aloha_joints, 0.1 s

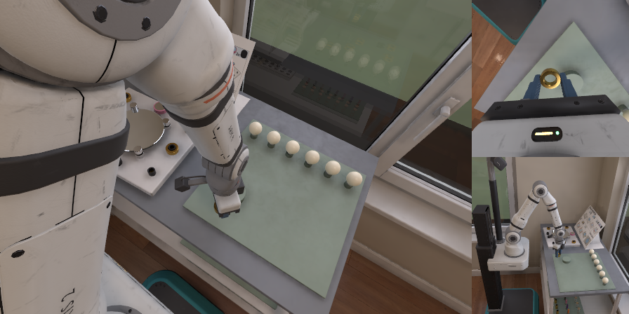R joints -4 24 137 -2 19 44, 415 21 87, 1 -1 -100, 63 78 0, 39. Torso joints 480. Base. Camera 205 -106 671, 50 26 -82, 56 -82 8
[-0.066, 0.426, 2.388, -0.033, 0.324, 0.776, 0.35, 0.480, 0.000, 0.000, 0.000]

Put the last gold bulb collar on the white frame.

[-0.223, 0.434, 2.378, -0.008, 0.326, 0.909, 0.01, 0.480, 0.000, 0.000, 0.000]
